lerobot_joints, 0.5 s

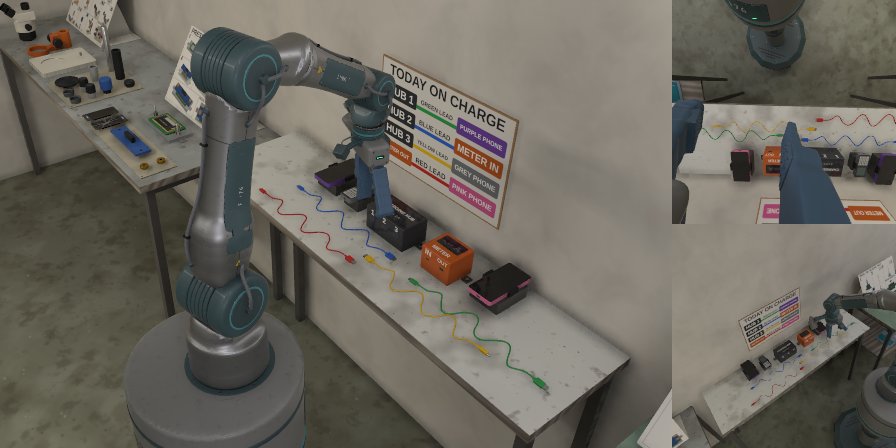R joints -28 5 115 0 60 28, 398 198 1178, 0 0 -100, 0 100 0, 87. Torso joints 255. Base. Camera -144 -932 2024, 31 74 -59, 93 -38 1
{"j1.pos": -28.4, "j2.pos": 4.8, "j3.pos": 115.4, "j4.pos": -0.1, "j5.pos": 60.0, "j6.pos": 28.2, "grip.pos": 97, "t1.pos": 254.8, "forward.pos": 0.0, "left.pos": 0.0, "turn_left.pos": 0.0}

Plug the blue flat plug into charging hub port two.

{"j1.pos": -32.1, "j2.pos": 12.1, "j3.pos": 108.7, "j4.pos": -5.1, "j5.pos": 66.9, "j6.pos": 23.1, "grip.pos": 46, "t1.pos": 254.7, "forward.pos": -0.1, "left.pos": 0.1, "turn_left.pos": 0.0}
